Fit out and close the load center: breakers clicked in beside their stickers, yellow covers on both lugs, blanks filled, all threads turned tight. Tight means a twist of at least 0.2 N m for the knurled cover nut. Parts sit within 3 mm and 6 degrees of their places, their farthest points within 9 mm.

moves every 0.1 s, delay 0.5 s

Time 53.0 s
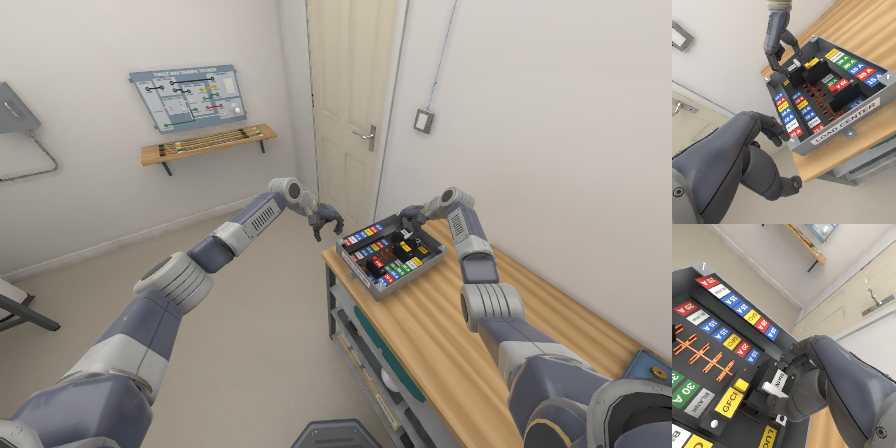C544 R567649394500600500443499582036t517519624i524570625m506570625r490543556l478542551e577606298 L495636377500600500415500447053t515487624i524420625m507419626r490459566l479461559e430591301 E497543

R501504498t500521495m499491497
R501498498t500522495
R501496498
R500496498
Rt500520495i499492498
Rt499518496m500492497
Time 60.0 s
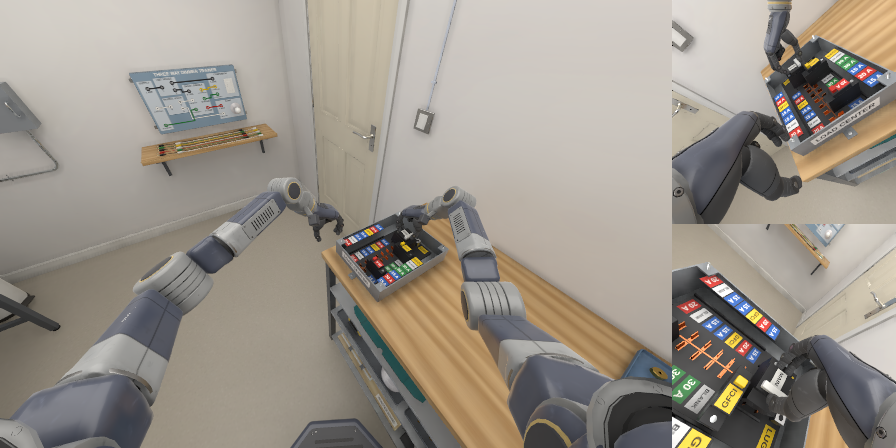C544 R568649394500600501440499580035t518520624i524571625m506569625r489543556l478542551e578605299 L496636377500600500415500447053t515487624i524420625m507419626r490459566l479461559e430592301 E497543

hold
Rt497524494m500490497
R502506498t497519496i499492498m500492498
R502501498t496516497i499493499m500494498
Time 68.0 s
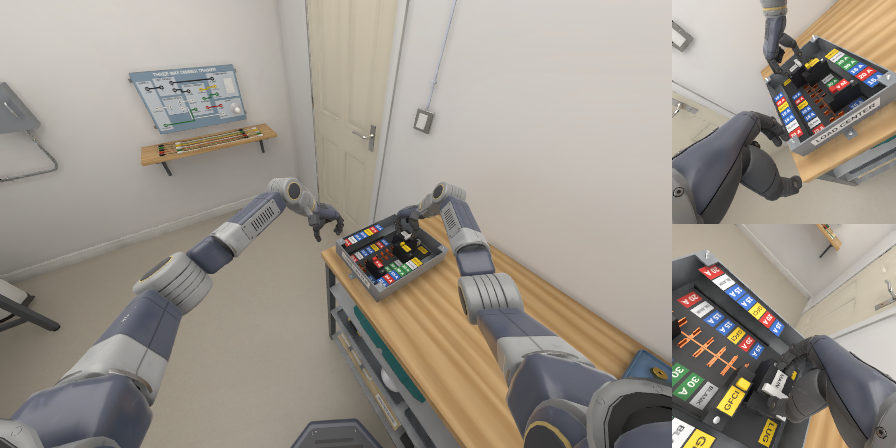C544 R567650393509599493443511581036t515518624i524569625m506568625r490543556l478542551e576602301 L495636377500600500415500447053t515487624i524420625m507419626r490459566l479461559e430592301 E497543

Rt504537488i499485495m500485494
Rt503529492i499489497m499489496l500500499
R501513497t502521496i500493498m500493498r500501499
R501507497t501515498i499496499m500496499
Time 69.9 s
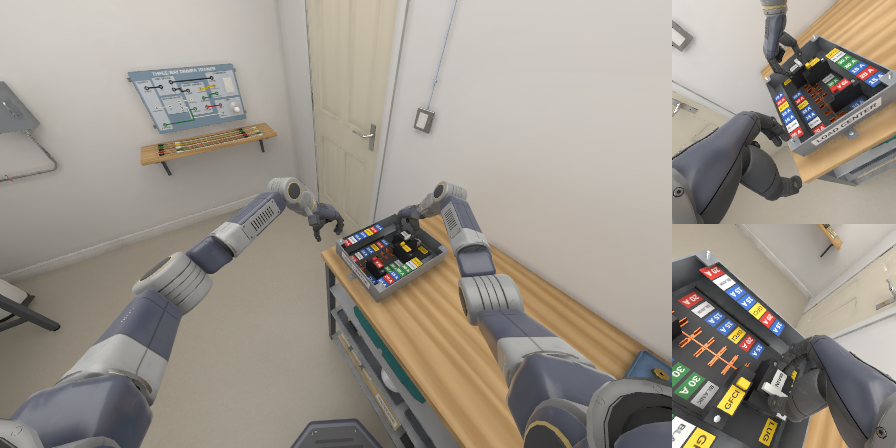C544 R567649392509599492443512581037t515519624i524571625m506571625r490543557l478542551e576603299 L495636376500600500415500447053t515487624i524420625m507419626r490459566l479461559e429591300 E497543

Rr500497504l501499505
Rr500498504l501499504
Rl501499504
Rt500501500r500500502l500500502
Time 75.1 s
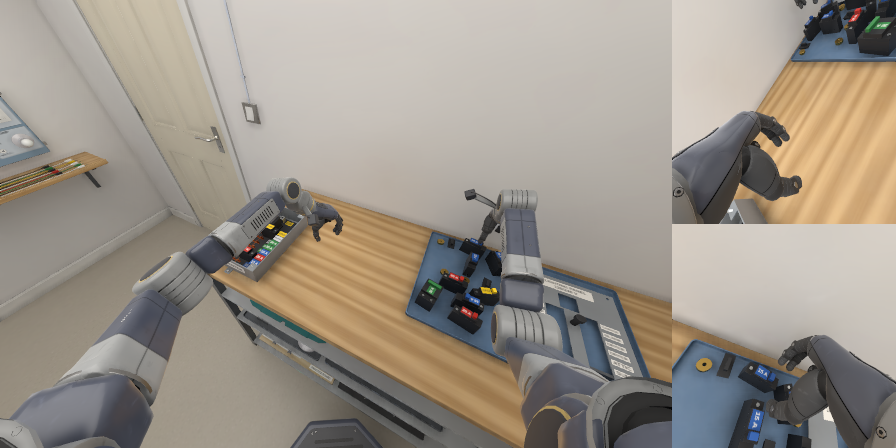C544 R627637379500600500566500575052t515513624i524580625m506580625r490540566l479539560e588611287 L494636377499600500415500447053t515487624i524420625m507419626r490459566l479461559e428591301 E497543

hold
hold
hold
R503508503t500505500i500495500m500495500
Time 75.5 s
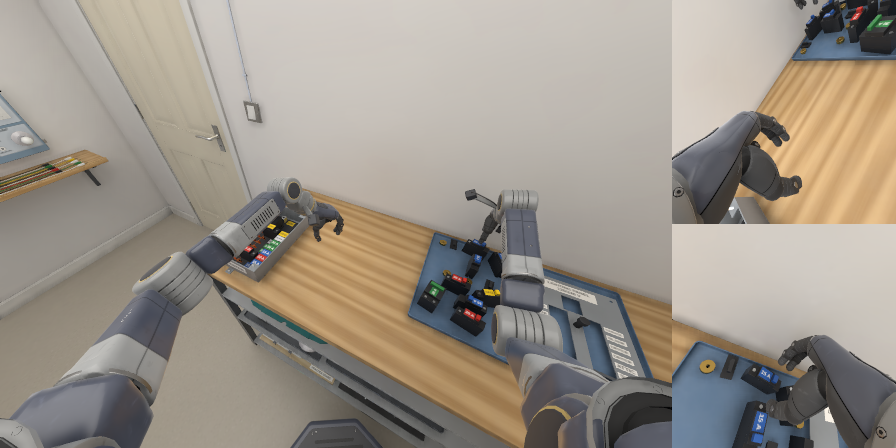C544 R628637378500600500566500575052t515513624i524580625m506580625r490540566l479539560e589611286 L495636376500600500415500447053t515487624i524420625m507419626r490459566l479461559e429591300 E497543

R507518508
R508528510t500505500i500495500m500495500
R507533509t500504500i500496500m500496500
R504529505t500504499m500497499
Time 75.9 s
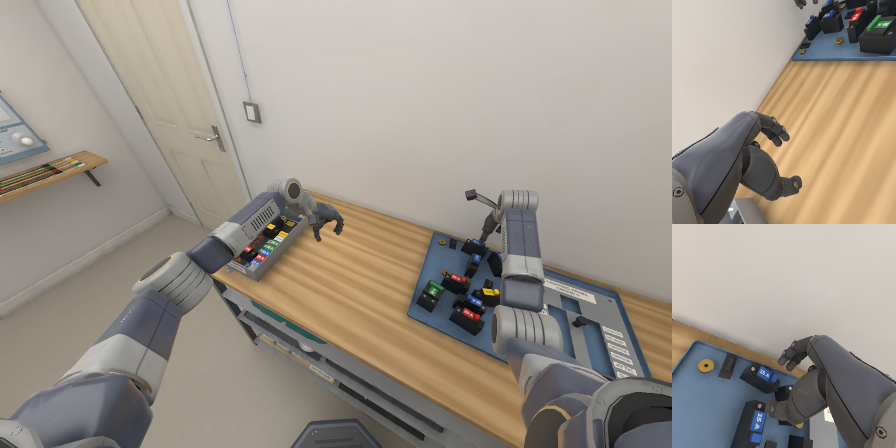C544 R627637378500600500566500575052t515513624i524580625m506580625r490540566l479539560e589611286 L495636376500600500415500447053t515487624i524420625m507419626r490459566l479461559e429591300 E497543

R501519501t501520496i499490498m500490497r500500498l500500498
R499509499t500506499i499496499m500497499r500500499l500500499
Rt501519496i499490498m500491498r500500498l500500498
Rt499490502i500505501m501505502r500500501l501500501
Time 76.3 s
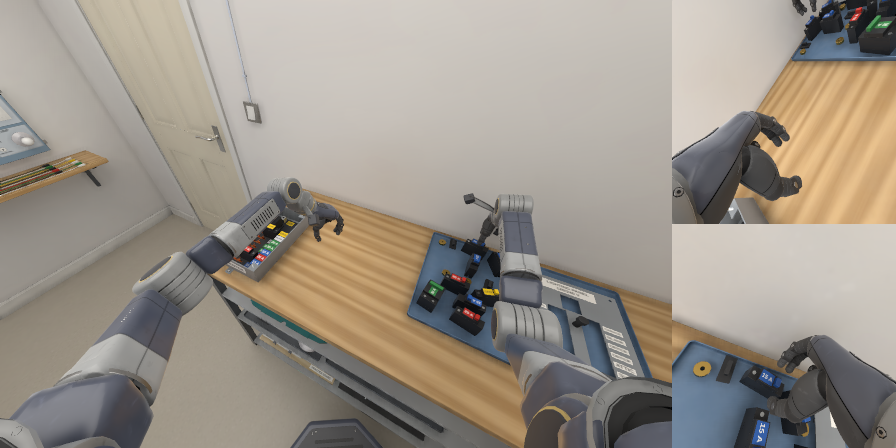C544 R630647382500600500566501575042t515518624i524575625m506575625r490540566l479539560e589609288 L495636376500600500415500447053t515487624i524420625m507419626r490459566l479461559e429591300 E497543

Rt499488502
Rt500499501i500500501m500499501
Rt502525492i499487497m499487496r500500498l500500498
R499499498t505545481i498477493m499478491r500500497
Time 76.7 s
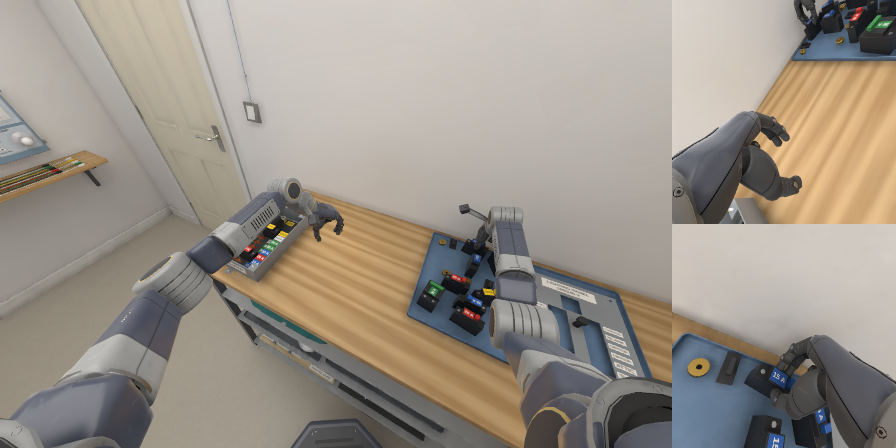C544 R631654383500600500566500575024t516529623i523568624m506568624r490540565l478539559e588609289 L495636376500600500415500447053t515487624i524420625m507419626r490459566l479461559e429591300 E497543

Rt499496501i500500501m500500501r500500501l500500501
Rt501512497i499493498m500493498r500500501l500500501
Rt503529488i498484495m499484494r500501498l500501498
Rt506543476i497478491m499478489r500500497l501500497
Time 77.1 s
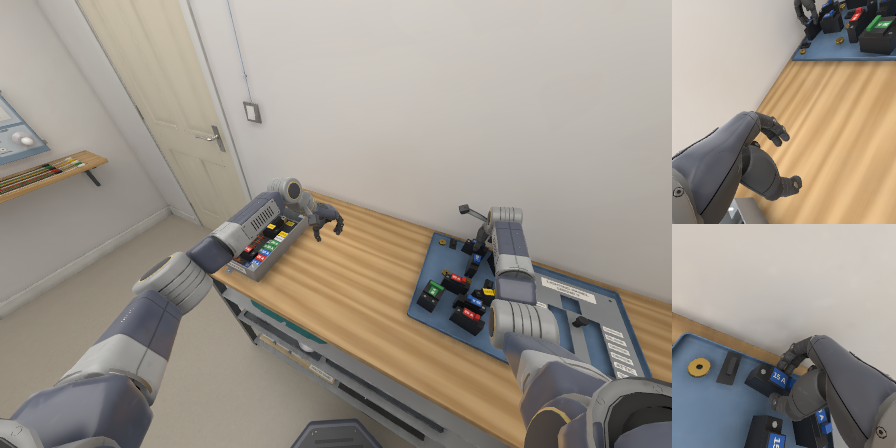C544 R631655383500600500566500575030t515524624i523570625m506570625r490540566l479539560e588609288 L495636376500600500415500447053t515487624i524420625m507419626r490459566l479461559e429591300 E497543

Rr500500497l501501497
Rt506543476i497477491m499478489r500500497l501501498
Ri498476491l500500498
Rr500500497l500500498
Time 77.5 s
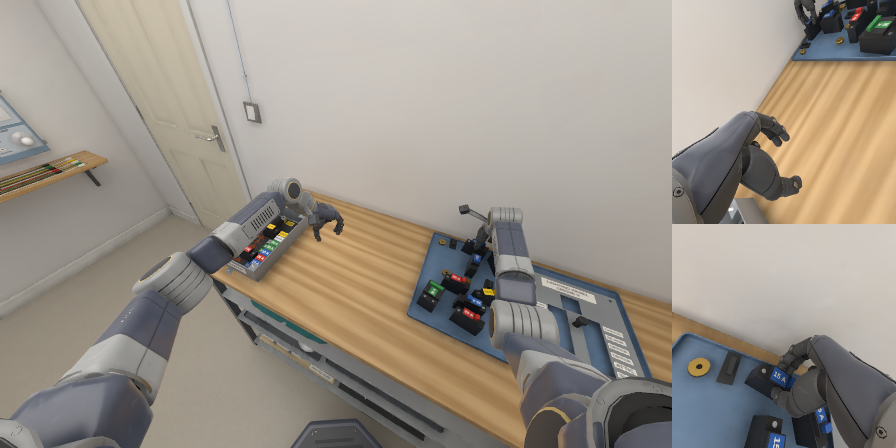C544 R631655383500600500566500575020t516530623i523566625m506566625r490540565l479539559e588609288 L495636376500600500415500447053t515487624i524420625m507419626r490459566l479461559e429591300 E497543

Ri498477491r500501497l500500498
R499497499
R499491499i496479491m494478489r500501498l500501498
R499481499
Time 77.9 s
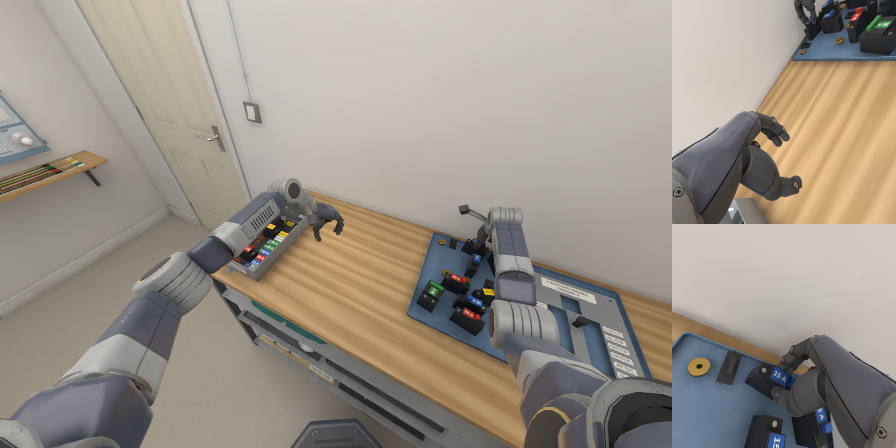C544 R631655383500600500566500575018t516532623i522565625m509565624r490541561l479540555e588609288 L495636376500600500415500447053t515487624i524420625m507419626r490459566l479461559e429591300 E497543

R499468498r499501498
R498457498500501500500
R495452499500502500500
R488454501500504500500
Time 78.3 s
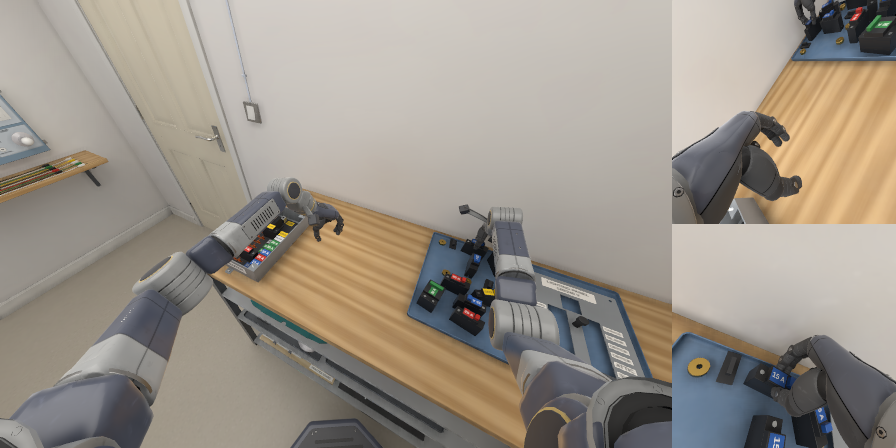C544 R631654383500600500566500575018t516531624i525564625m511565624r490541558l479540553e588609288 L495636376500600500415500447053t515487624i524420625m507419626r490459566l479461559e429591300 E497543

R473467503500508500500
R459481505500513500500
R451493506500516500500
R450498506500517500500
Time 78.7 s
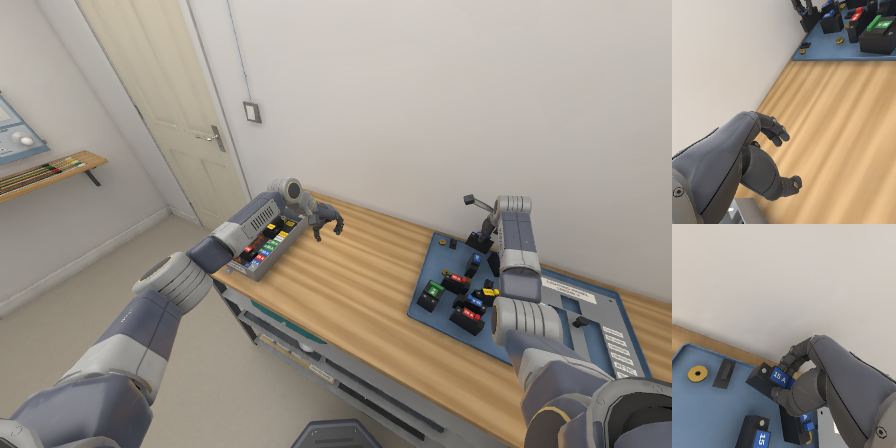C544 R631640383500600500567500575018t516532623i522565625m505564624r490542556l478541552e590606290 L495636376500600500415500447053t515487624i524420625m507419626r490459566l479461559e429591300 E497543

R451501506499516500500e478493515
R454500505500515500500
R464500503500512500500
R476500502500508500500
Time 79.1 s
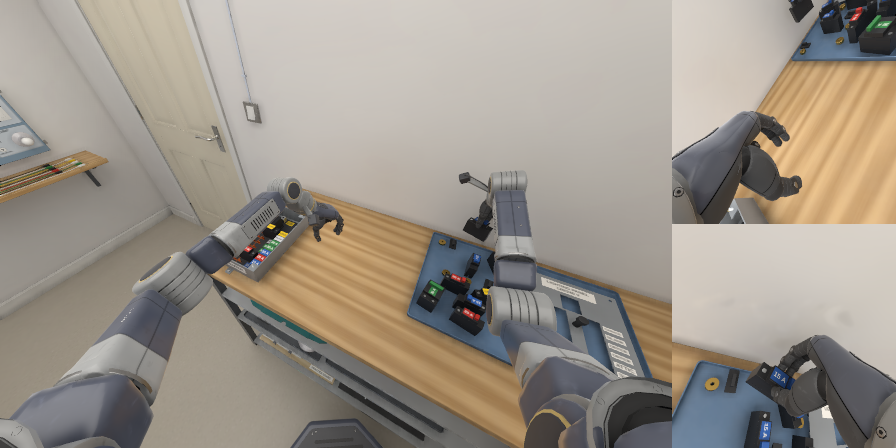C544 R618628385500600501577500564018t516532623i522565625m505564624r490542556l478541552e583605295 L495636376500600500415500447053t515487624i524420625m507419626r490459566l479461559e429591300 E497543

R488499501500504500500
R496499499
hold
hold
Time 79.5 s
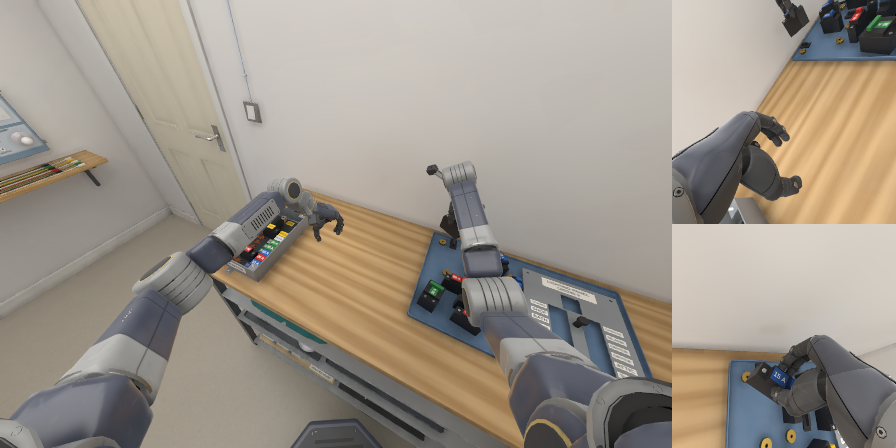C544 R598629388500600501590500544018t516532623i522565625m505564624r490542556l478541552e574602300 L495635376500600500415500447053t515487624i524420625m507419626r490459566l479461559e429591300 E497543

Rt504543475i499477491m500479490r500501500l500501499
hold
B501503506
B501509517
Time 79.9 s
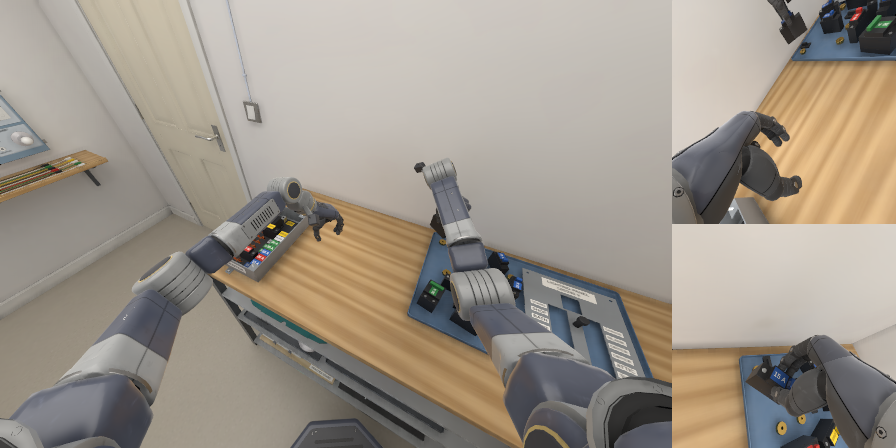C544 R594629388500600500592500539018t516532623i522565625m505564624r490542556l478541552e572601301 L495635376500600500415500447053t515487624i524420625m507419626r490459566l479461559e429591300 E497543

Ri496479492m499477488 B502517530
B503523542
B504529553
B504533561
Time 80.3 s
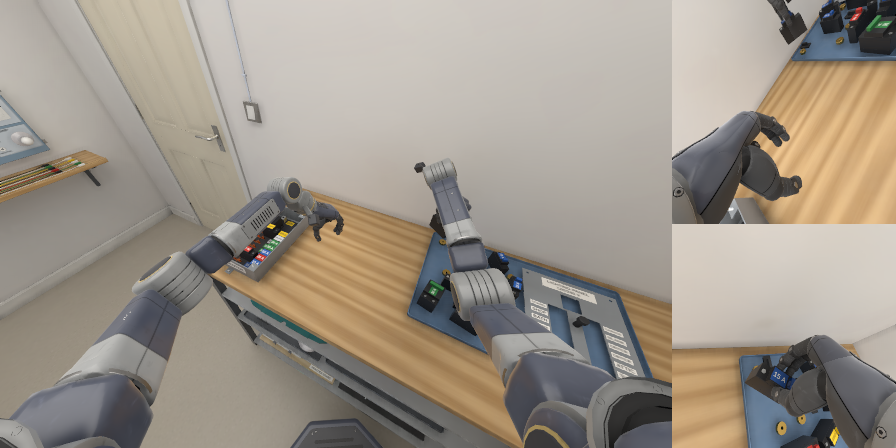C544 R594629388500600500592500539018t514532623i525564625m506565625r490543556l478542551e571601302 L495635376500600500415500447053t515487624i524420625m507419626r490459566l479461559e429591300 E497543

B504537567
Rt508543475i495479491 B504539572
B504541576
B504541577
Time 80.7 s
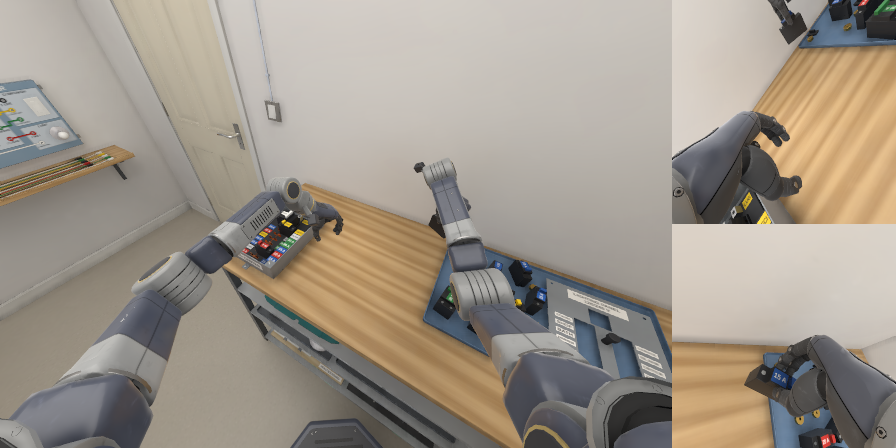C544 R593629388500600500592500539018t514532623i525564625m504565625r490543556l478542551e567601303 L494635376499600500415500447053t515487624i524420625m507419626r490459566l479461559e424591298 E497543

B504540575
Rt506542476i498476491 B504539572
B503536566
B503532559
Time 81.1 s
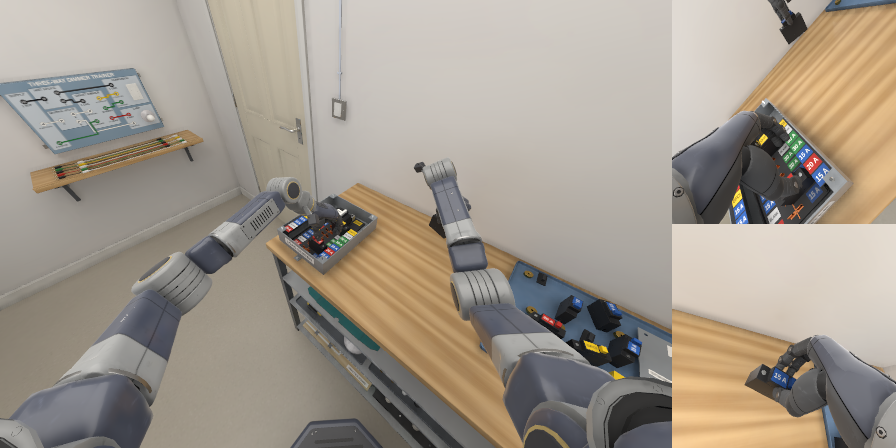C544 R593629388500600500592500539018t514532623i524565625m504565625r490543556l478542551e567601303 L495636376500600500415500447053t515487624i524420625m507419626r490459566l479461559e424591297 E497543

B503526550
B503521539
B502515527
B501508515
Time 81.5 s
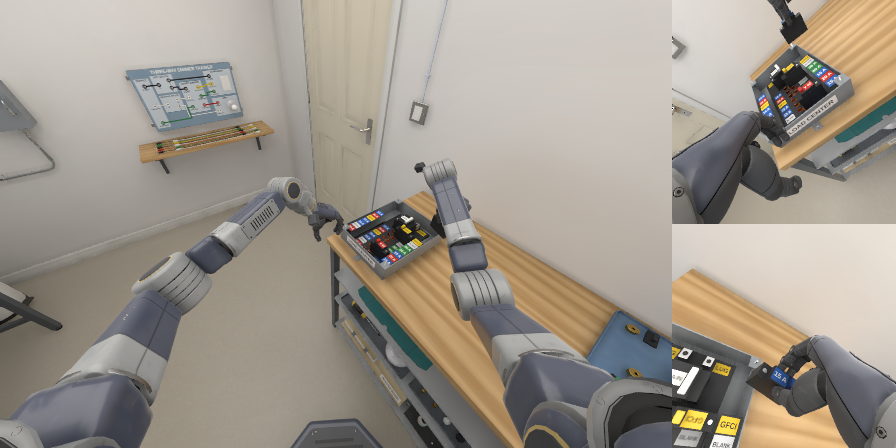C544 R594629388500600500592500539018t515532623i522566625m503564625r490543556l478542551e569601303 L495635376500600500415500447053t515487624i524420625m507419626r490459566l479461559e426591298 E497543

hold
L503499498
hold
hold
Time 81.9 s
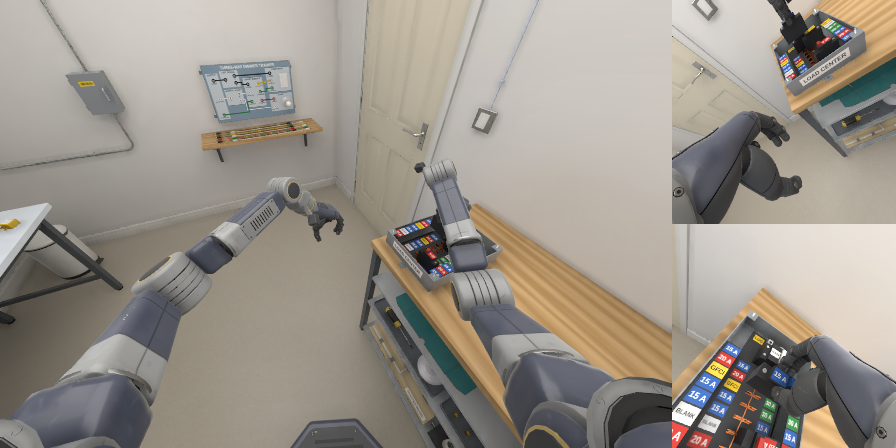C544 R594629388500600500592500539018t515532623i522566625m503564625r490543556l478542551e572601302 L496635376500600500415500447053t515487624i524420625m507419626r490459566l479461559e429591299 E497543

hold
hold
hold
hold
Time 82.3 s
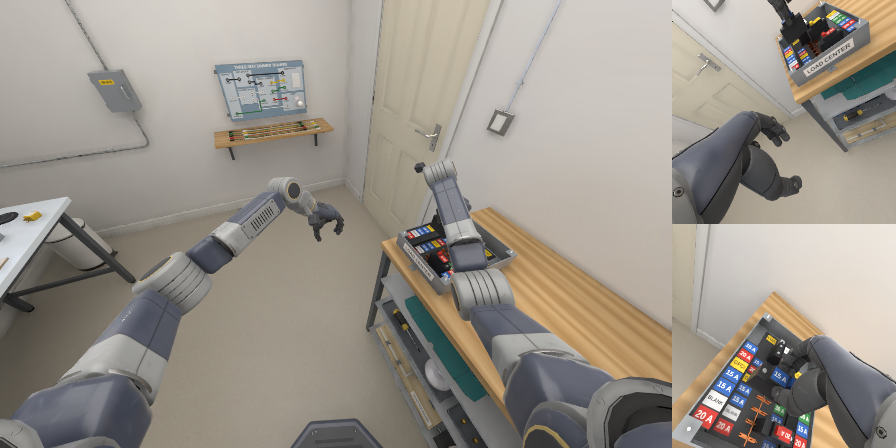C544 R594629388500600500592500539018t515532623i522566625m503564625r490543556l478542551e572601302 L495635376500600500415500447053t515487624i524420625m507419626r490459566l479461559e429591300 E497543

Rt504542477i498476490
hold
R500504498500499500500
R501515498500497500500
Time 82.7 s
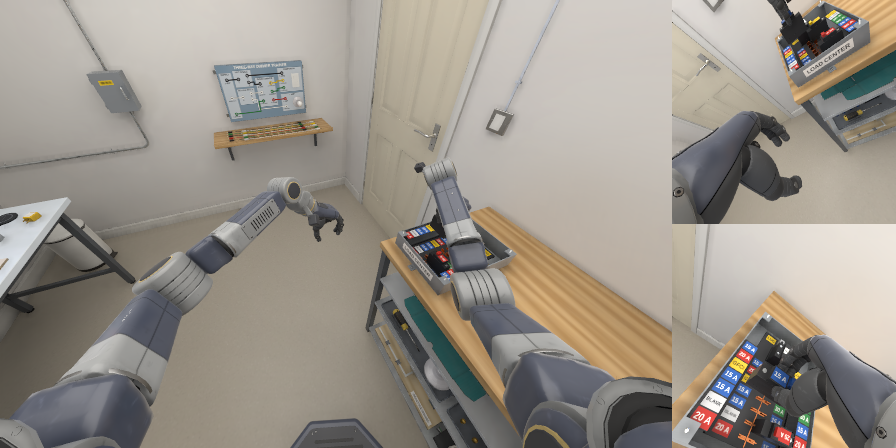C544 R594629388500600500592500539018t515532623i522566625m503564625r490543556l478542551e573601301 L495636376500600500415500447053t515487624i524420625m507419626r490459566l479461559e430591300 E497543

R502525498501496500500
R501532498
R500532498501499500500
R499526498
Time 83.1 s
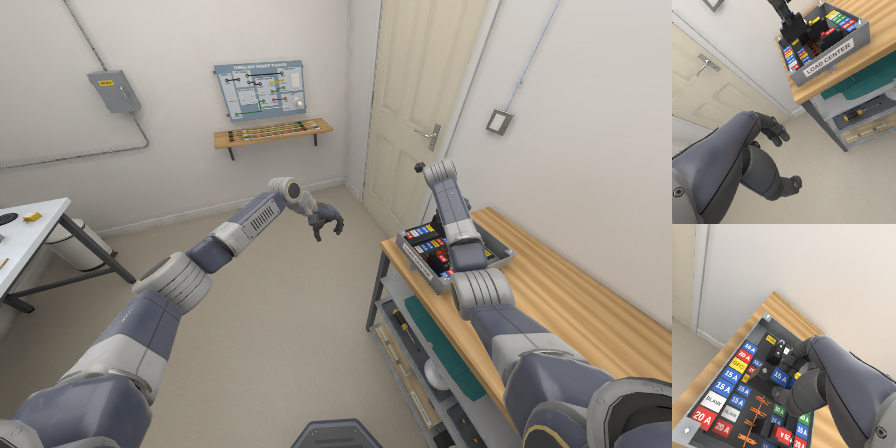C544 R594629388500600500592500540018t515532623i521566625m503564625r490543556l478542551e572602301 L495635376500600500415500447053t515487624i524420625m507419626r490459566l479461559e429591300 E497543

R499518499
R499514499
R499512499
R499512498
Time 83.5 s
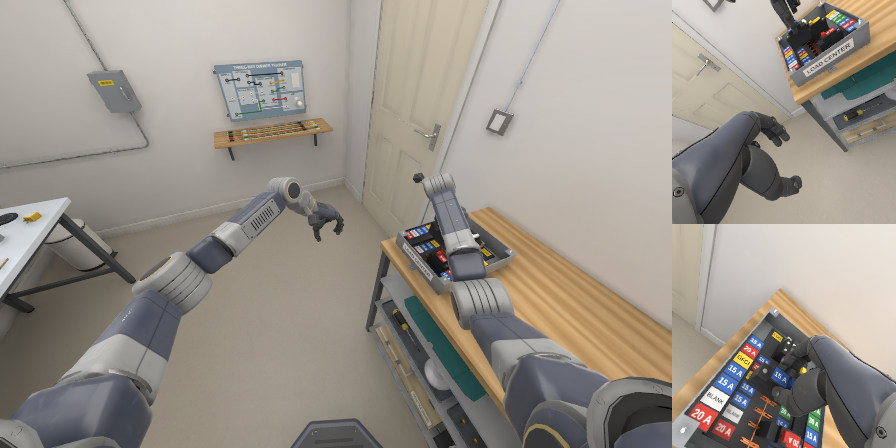C544 R594641388500600501590500543018t515532623i521566625m503564625r490543556l478542551e572607298 L495635376500600500415500447053t515487624i524420625m507419626r490459566l479461559e429591300 E497543

R500515497
R501520496
R502522494t503542476m502479490
Rt506543475m502480491
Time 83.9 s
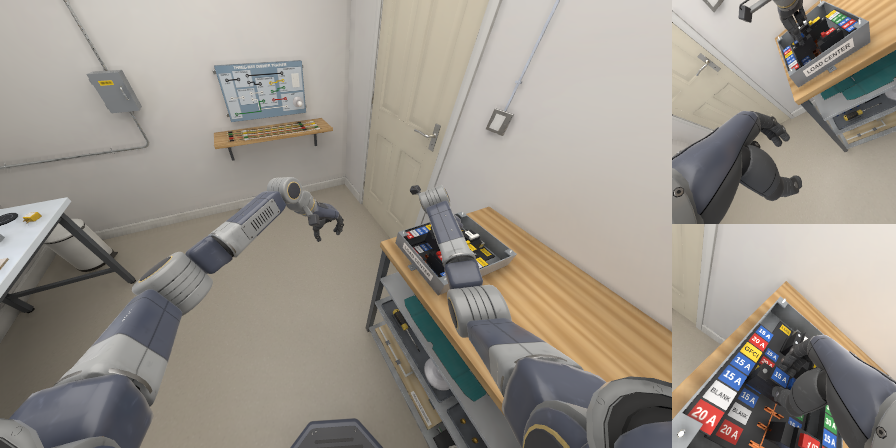C544 R594650388500600501590500544018t515532623i521566625m503564625r490543556l478542551e571609297 L495635376500600500415500447053t515487624i524420625m507419626r490459566l479461559e429591300 E497543

R502516493498501502500
R502509494
R502506494
R502506494
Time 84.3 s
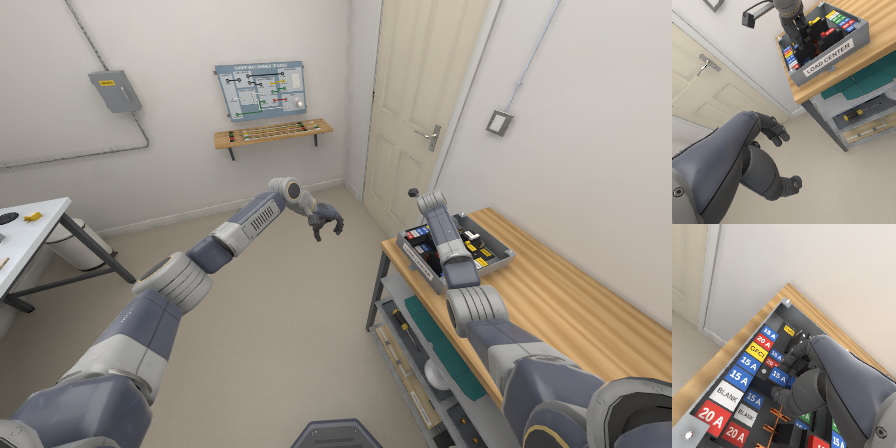C544 R595651391501600504590498544017t516532623i521565625m504563623r490543556l478542551e572609298 L496635377500600500415500447053t515487624i524420625m507419626r490459566l479461559e430592301 E497543

hold
hold
hold
R501501495
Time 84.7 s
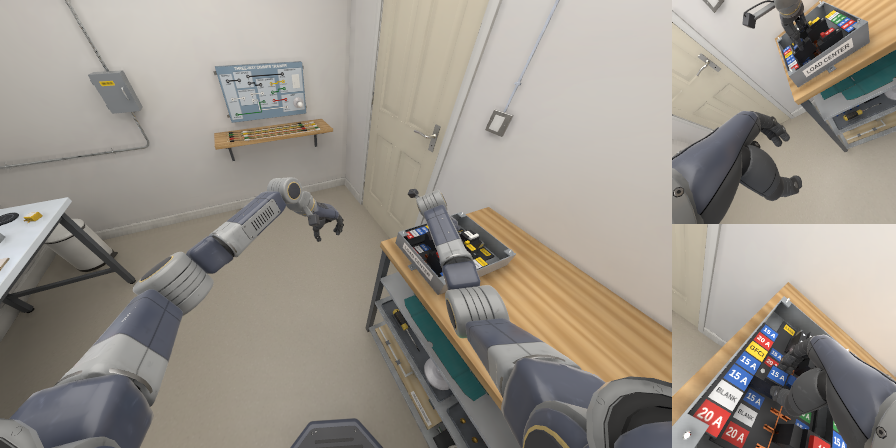C544 R594651390500600503590499544018t518532623i522565625m509564623r490543556l478542551e571609297 L495636377500600500415500447053t515487624i524420625m507419626r490459566l479461559e430591301 E497543

R501496495
R501496496
hold
hold
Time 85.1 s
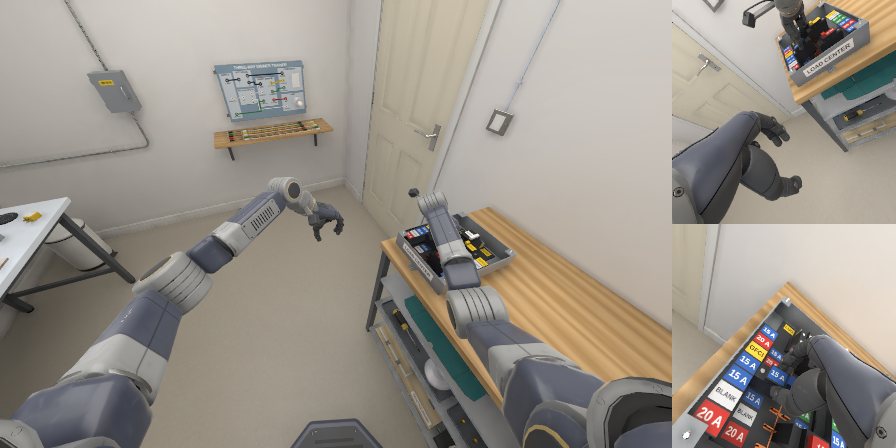C544 R594651389500600503590499544018t518532623i522565625m509564623r490543556l478542551e572609297 L495635376500600500415500447053t515487624i524420625m507419626r490459566l479461559e430591300 E497543

hold
hold
hold
hold
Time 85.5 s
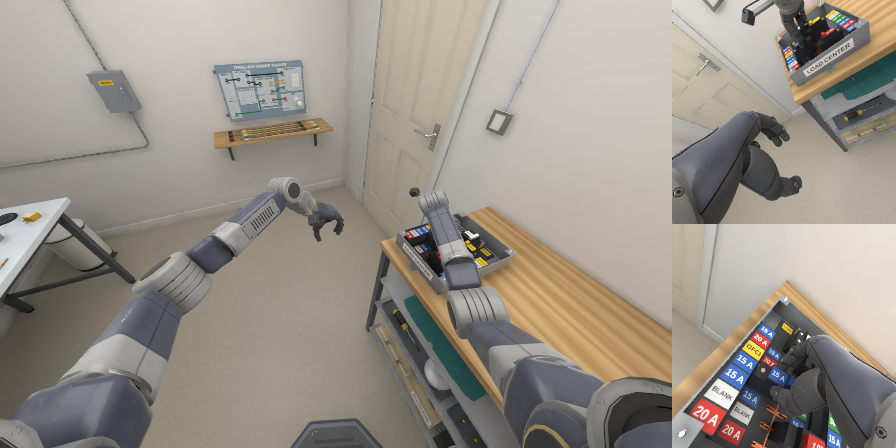C544 R594650388499600502590500544018t518532623i522565625m509564624r490543556l478542551e571609296 L495636376500600500415500447053t515487624i524420625m507419626r490459566l479461559e429591300 E497543

R499498499
hold
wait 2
R500501498501501500500
R501504497501503501500
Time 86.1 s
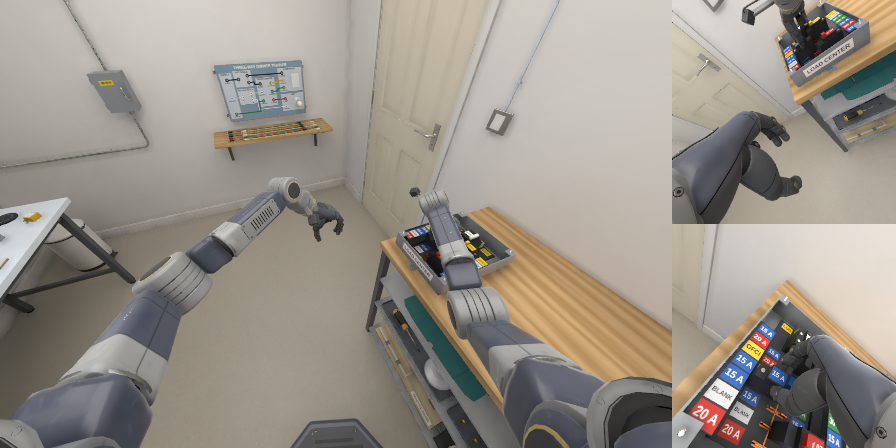C544 R594650388499600502590500544018t518532623i522565625m509564624r490543556l478542551e571609296 L495635376500600500415500447053t515487624i524420625m507419626r490459566l479461559e429591300 E497543

R500506497501502501500
R500508496
R500509496
R501508496
hold
R501507495
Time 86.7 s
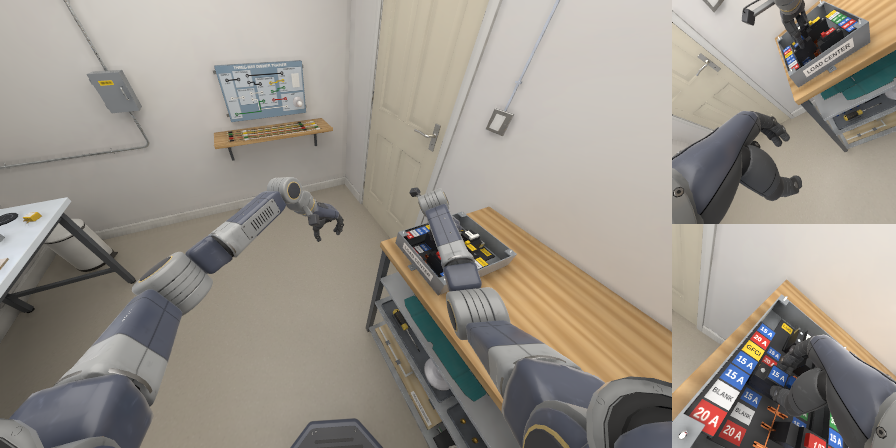C544 R594650388499600503591500541018t518532623i522565625m509564624r490543556l478542551e571610296 L495635376500600500415500447053t515487624i524420625m507419626r490459566l479461559e429591300 E497543

R501506495
hold
hold
R501501495
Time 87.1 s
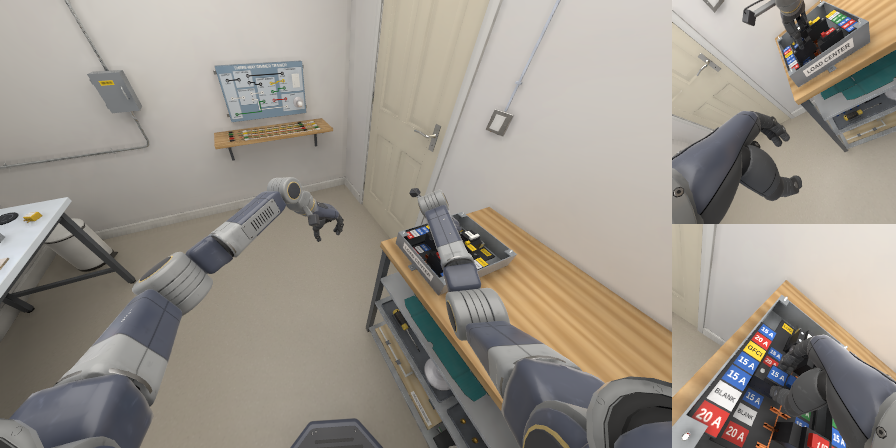C544 R594651389499600504591499542018t518532623i522565625m509564623r490543556l478542551e572610296 L495636376500600500415500447053t515487624i524420625m507419626r490459566l479461559e430591300 E497543

R501496495
R501496496
R500497498
hold
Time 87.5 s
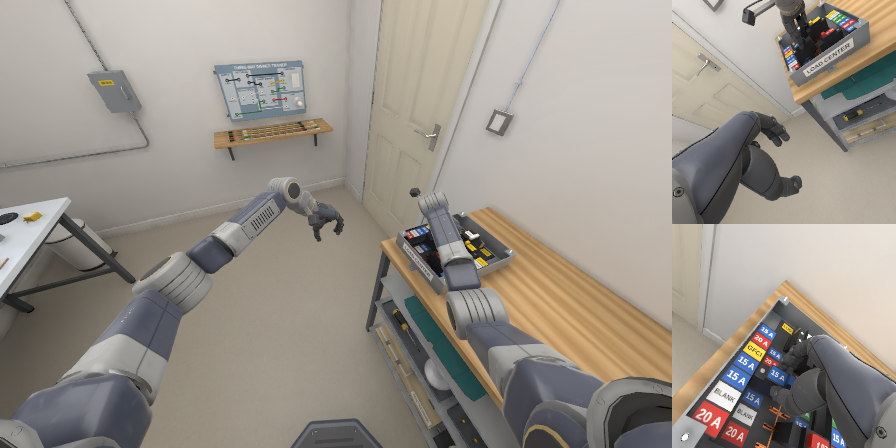C544 R594651389499600504591499542018t518532623i522565625m509564623r490543556l478542551e571610296 L495636376500600500415500447053t515487624i524420625m507419626r490459566l479461559e430591300 E497543

hold
hold
R500502499499501499500
R501505499498502499500
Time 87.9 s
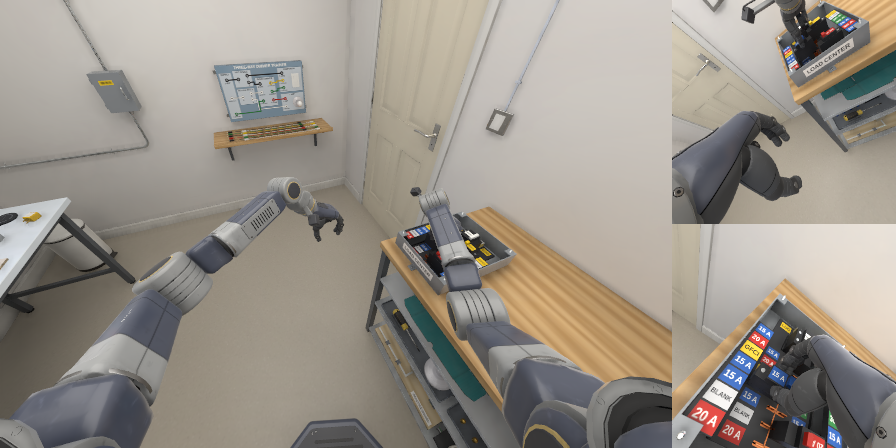C544 R594650388498600503591500541018t518532623i522565625m509564624r490543556l478542551e571610296 L495635376500600500415500447053t515487624i524420625m507419626r490459566l479461559e429591300 E497543

R500506499
R500508497
R501508496
hold
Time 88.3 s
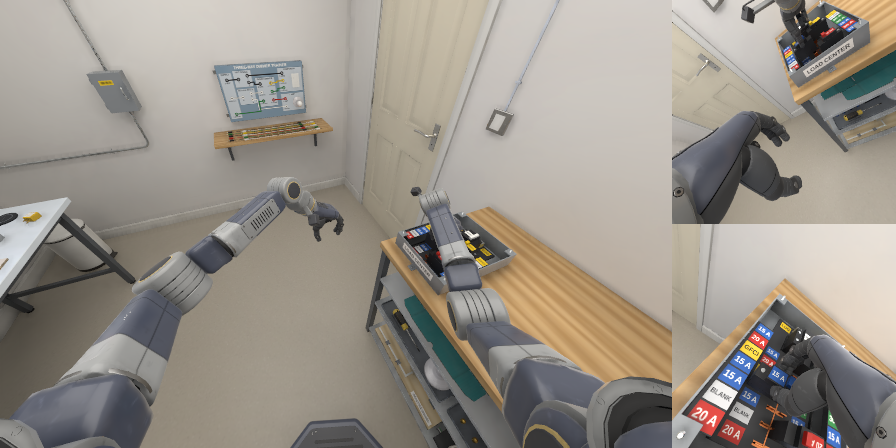C544 R594650388498600503591500541018t518532623i522565625m509564624r490543556l478542551e571609296 L495635376500600500415500447053t515487624i524420625m507419626r490459566l479461559e429591300 E497543

hold
R501506496
hold
hold
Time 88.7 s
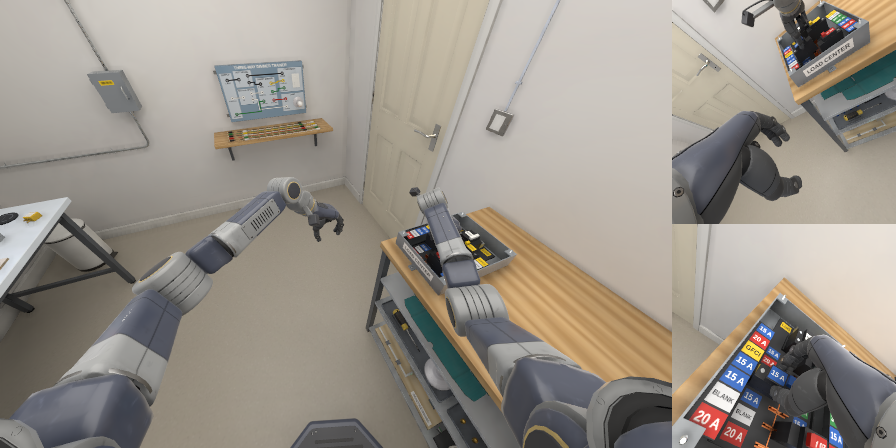C544 R595651389500600502592499540018t518532623i522565625m509564623r490543556l478542551e571609297 L495635376500600500415500447053t515487624i524420625m507419626r490459566l479461559e430591300 E497543

R501500495
R501495495
R501496497
Rt504543476i498477491m496478489
hold
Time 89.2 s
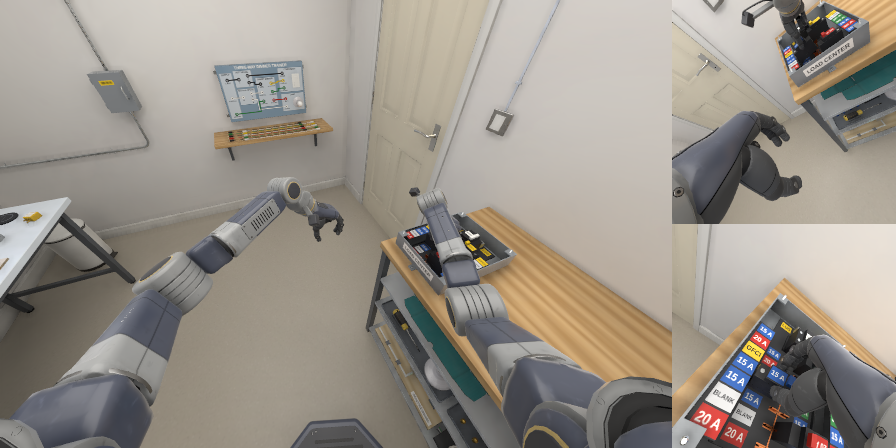C544 R595651389500600502592499540018t518532623i522565625m509564623r490543556l478542551e571608297 L495636376500600500415500447053t515487624i524420625m507419626r490459566l479461559e430591300 E497543

hold
hold
R499501498
R498504497500501500500
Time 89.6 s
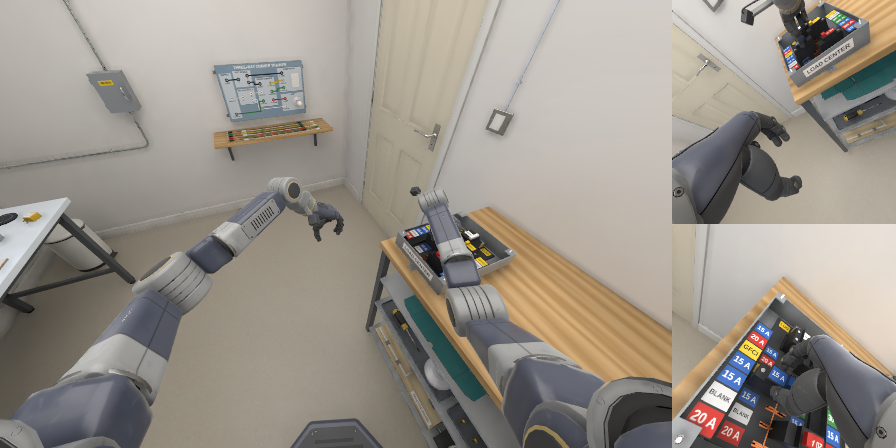C544 R595650388499600501592500540018t518532623i522565625m509564624r490543556l478542551e571609297 L495635376500600500415500447053t515487624i524420625m507419626r490459566l479461559e429591300 E497543

R498506498
R499508497
R499508496
R500508496499501500500
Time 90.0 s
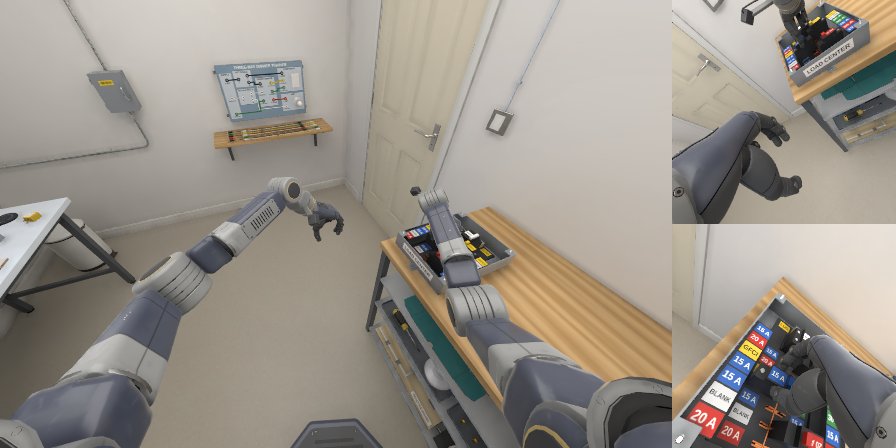C544 R595650388499600501592500540018t518532623i523565625m510564624r490543556l478542551e571609297 L495635376500600500415500447053t515487624i524420625m507419626r490459566l479461559e429591300 E497543

R500507496
hold
hold
R501500495
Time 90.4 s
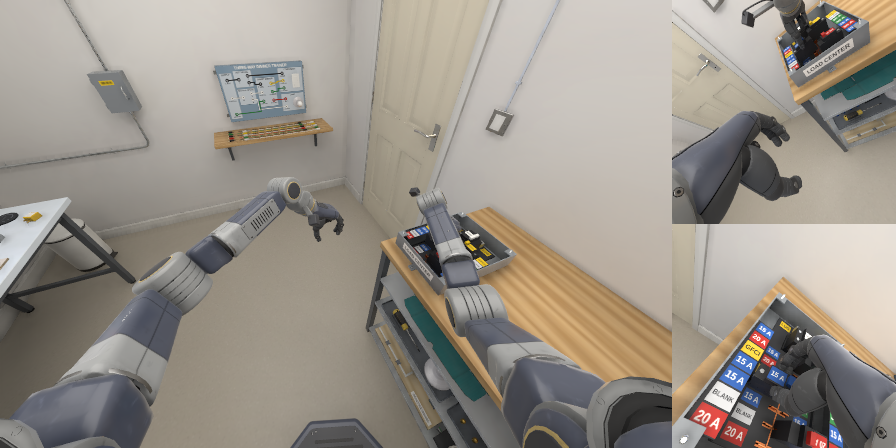C544 R594651388500600502592499539018t518532623i523565625m510564623r490543556l478542551e571609297 L495635376500600500415500447053t515487624i524420625m507419626r490459566l479461559e430591300 E497543

R501495495
R500496497
hold
hold
hold
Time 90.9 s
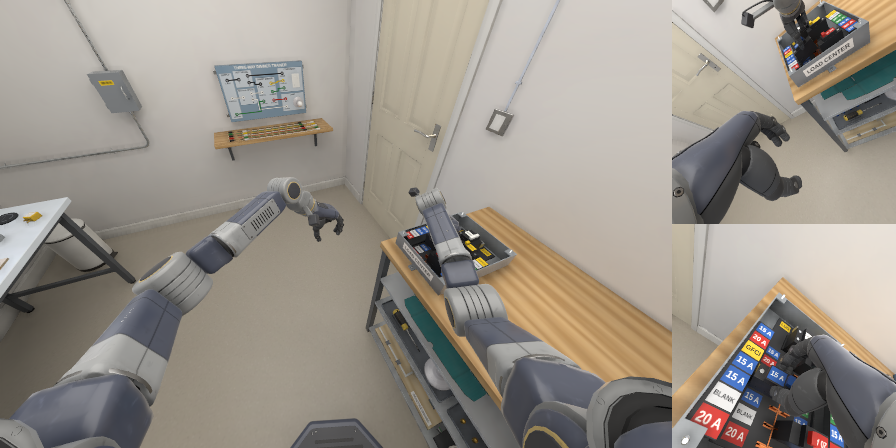C544 R594651388500600502592499539018t518531624i523565625m510564623r490543556l478542551e571609297 L495636376500600500415500447053t515487624i524420625m507419626r490459566l479461559e430591300 E497543

hold
R501501499
R503504500
R503506500500501500500
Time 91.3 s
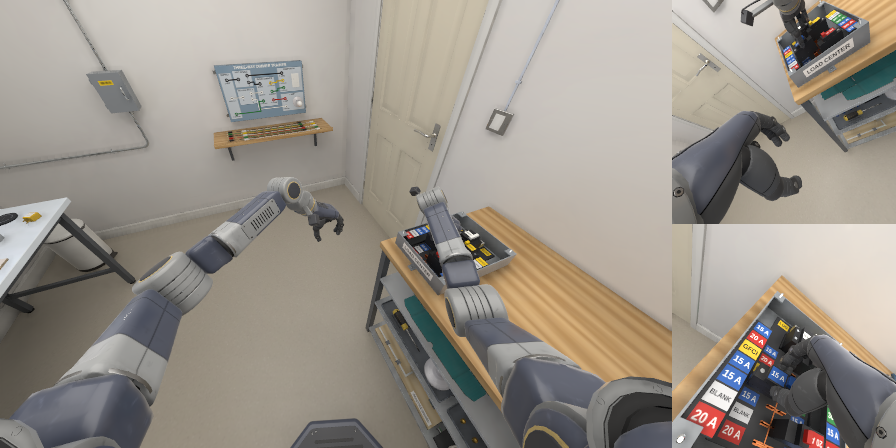C544 R594650387500600501592500538018t518531624i523565625m510564624r490543556l478542551e570609297 L495635376500600500415500447053t515487624i524420625m507419626r490459566l479461559e429591300 E497543

R501508498
hold
R501507496499500500500
hold
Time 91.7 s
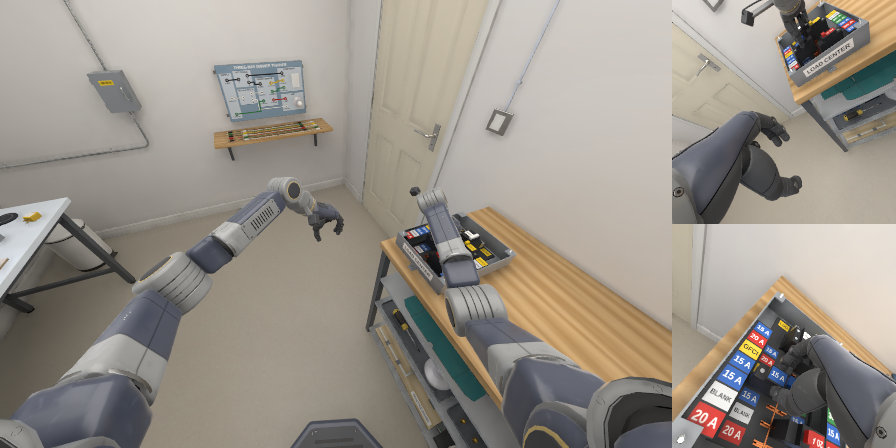C544 R595651388500600501592500539018t518531624i523565625m510564624r490543556l478542551e571608297 L495635376500600500415500447053t515487624i524420625m507419626r490459566l479461559e429591300 E497543

R501506496
hold
hold
R501500496
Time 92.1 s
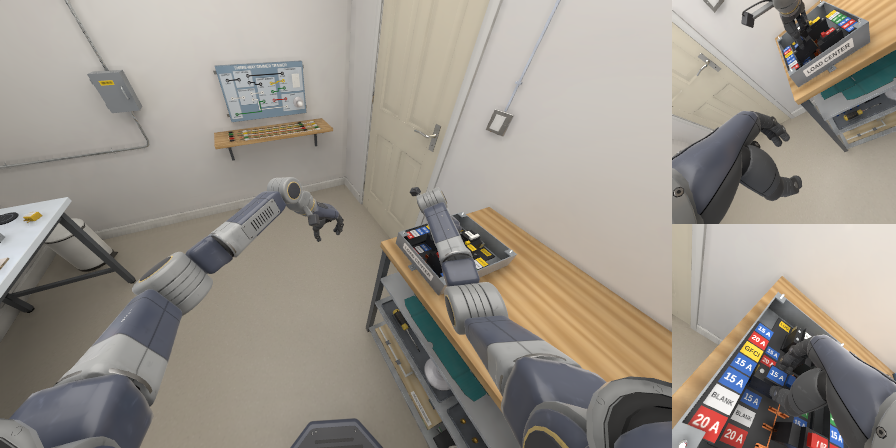C544 R595651389500600502592499538018t518531624i523565625m510564623r490543556l478542551e571608298 L495636376500600500415500447053t515487624i524420625m507419626r490459566l479461559e430591300 E497543

R501495496
R501495497
hold
hold
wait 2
